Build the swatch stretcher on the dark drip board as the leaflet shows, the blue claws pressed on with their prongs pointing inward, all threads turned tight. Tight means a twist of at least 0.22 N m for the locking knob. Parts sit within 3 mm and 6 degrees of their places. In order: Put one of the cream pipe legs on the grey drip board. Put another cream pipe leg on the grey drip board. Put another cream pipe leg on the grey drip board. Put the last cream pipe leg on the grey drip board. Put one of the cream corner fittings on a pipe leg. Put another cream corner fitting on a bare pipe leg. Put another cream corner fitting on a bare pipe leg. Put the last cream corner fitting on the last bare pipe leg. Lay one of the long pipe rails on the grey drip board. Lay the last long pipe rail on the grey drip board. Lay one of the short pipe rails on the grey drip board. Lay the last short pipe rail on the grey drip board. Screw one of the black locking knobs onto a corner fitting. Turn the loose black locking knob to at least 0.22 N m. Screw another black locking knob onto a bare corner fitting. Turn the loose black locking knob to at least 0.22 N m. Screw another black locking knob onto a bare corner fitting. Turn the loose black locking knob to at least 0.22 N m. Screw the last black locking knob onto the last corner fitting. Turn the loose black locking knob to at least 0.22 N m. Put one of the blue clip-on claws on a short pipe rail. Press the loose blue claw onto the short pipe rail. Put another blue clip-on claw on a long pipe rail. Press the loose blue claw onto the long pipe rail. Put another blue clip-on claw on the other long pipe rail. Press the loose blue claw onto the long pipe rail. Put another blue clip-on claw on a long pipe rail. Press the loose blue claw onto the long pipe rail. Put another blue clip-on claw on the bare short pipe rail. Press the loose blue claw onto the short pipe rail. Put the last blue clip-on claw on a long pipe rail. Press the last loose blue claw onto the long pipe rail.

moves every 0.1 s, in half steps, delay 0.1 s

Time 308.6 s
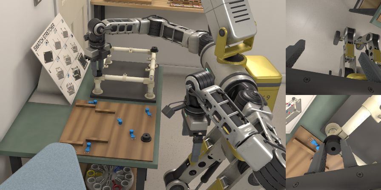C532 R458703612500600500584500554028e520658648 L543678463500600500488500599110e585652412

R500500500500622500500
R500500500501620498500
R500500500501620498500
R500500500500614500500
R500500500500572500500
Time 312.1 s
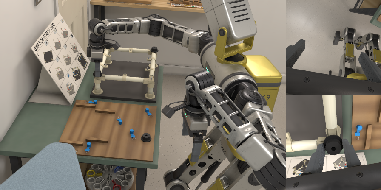C532 R458703612500600500504500400028e520657648 L543678463500600500488500599110e586651412

R500502500500588500500
R500502500501608498500
R500502500501614498500
R500502500500614500500
R500502500500612500500
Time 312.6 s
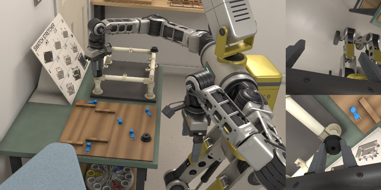C532 R458703612500600500418500442028e520658648 L543678463500600500488500599110e586651412

R500502500500612500500
R500502500500614500500e501494503
R502502501500614500500
R502502501501612498500
R500502500501612498500
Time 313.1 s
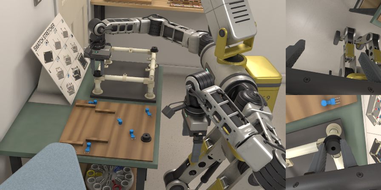C532 R458703612500600500405500531028e520657648 L543678463500600500488500599110e585652412

R500502500501612498500
R502502501500612500500
R502502501500614500500
R502502501501614498500
R500502500499612497500
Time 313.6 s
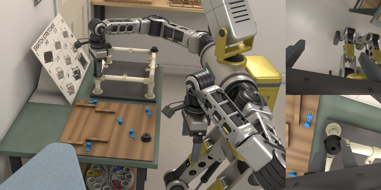C532 R458703612500600500479500598028e520658648 L543678463500600500488500599110e585652412

R500502500499612497500
R500502500500614500500
R500502500500614500500
R500502500500610500500
R500502500501600498500
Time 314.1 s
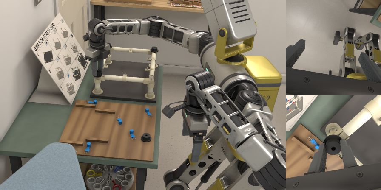C532 R458703612500600500572500569028e520659648 L543678463500600500488500599110e585652412

R500502500501590498500e502492501
R500502500500584500500
R501502503500584500500
R502502501500584500500
R500502500500582500500
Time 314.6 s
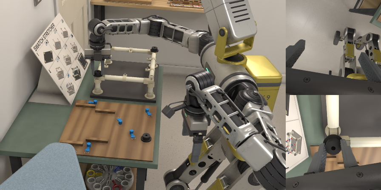C532 R458703612500600500600500500029e520658648 L543678463500600500488500599110e586651412

R500502500501584498500
R502500501499580497500
R500500500500550500500
R500500500500520500500
hold
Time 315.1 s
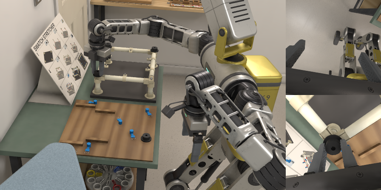C532 R458703612500600500587500451028e520659648 L543678463500600500488500599110e586651412

hold
R502500501500504500515
hold
hold
hold
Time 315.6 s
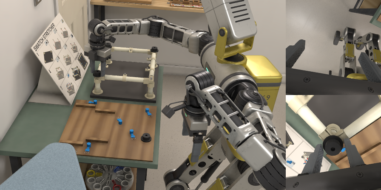C532 R458703612500600500587500450043e520659648 L543678463500600500488500599110e586651412

R498496499
R500476500
R503454495500498500500
R518442471500488500500
R538444444500472500500
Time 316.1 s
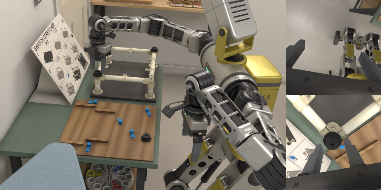C532 R460695610500600500588500453043e519656647 L543678463500600500488500599110e585651412

R555474424500450500500
R565510411498430499500
R565532408498416499500
R563534412500412500500
R558530419500410500500
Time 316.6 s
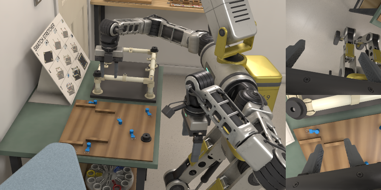C532 R476696587500600500599500515043e517658644 L543678463500600500488500599110e585651412

R555528424498410499500
R554528425499412497500
R554528425500412500500
R552528424500410500500e473506457
R551528426498410499500
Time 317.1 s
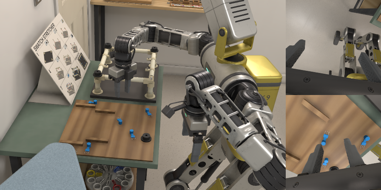C532 R492705565500600501548499588043e511661635 L543678463500600500488500599110e586651412

R554530423498410499500
R558532419500412500500
R563532415500414500500
R564534413498420499500
R558534419498436499500
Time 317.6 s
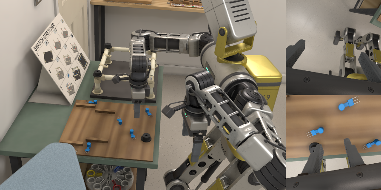C532 R508713543500600500472500596043e503666616 L543678463500600500488500599110e586651412

R548534431500454500500
R532532454499474502500
R517528477
R505518492498500499500
hold
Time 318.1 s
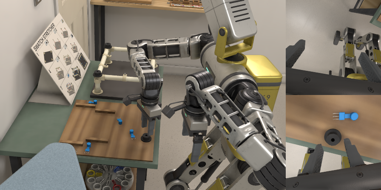C532 R514720534500600500457500590043e502670605 L543678463500600500488500599110e586651412

hold
hold
R497516501
R494530501
R496534502
R499528502
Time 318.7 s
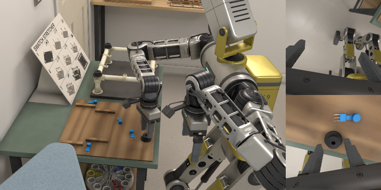C532 R513724534500600500457500590043e502672606 L543678463500600500488500599110e586651412

R500518500
hold
hold
R500500500500500500460
R500500500500500500460
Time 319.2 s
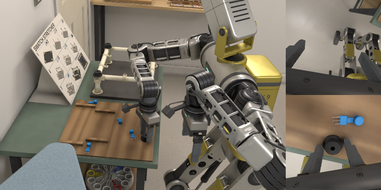C532 R513727534500600500457500590035e502674606 L543678463500600500488500599110e586651412

R500500500500500500465
hold
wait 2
R501480506500498500500
R501460517500490500500
R502452542500464500500
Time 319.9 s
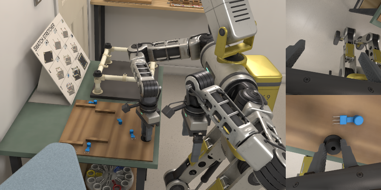C532 R513725535500600500456500590029e502671607 L543678463500600500488500599110e586651412

R503456566500438500500
R506462577500420500500
R505468574500414500500
R504472569500412500500
R503476566502410501500
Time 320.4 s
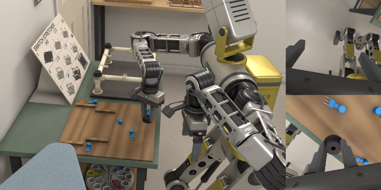C532 R514714552500600499411500546029e506664626 L543678463500600500488500599110e586651412

R504478561502410501500
R503478559501410498500
R503478559501410498500
R503478556500412500500e539482555
R499478554500412500500e540480553
